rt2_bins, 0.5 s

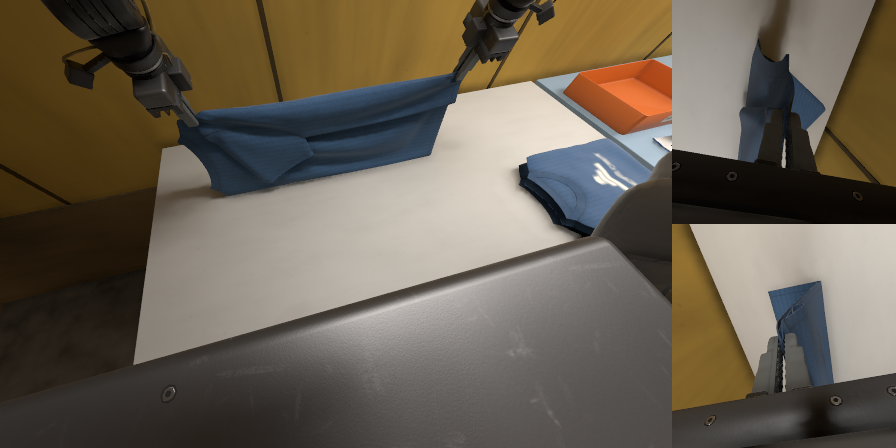R 607 -462 1063, 31 0 -95, -95 0 -31, 5. L 594 162 1063, 31 0 -95, 95 0 31, 6. Base. Head -15 60. Camera 115 -18 1350, 48 -13 -87, -26 -97 0

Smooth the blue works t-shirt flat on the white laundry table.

0 115 127 124 128 129 128 239 115 127 124 128 129 128 244 128 128 128 128 128
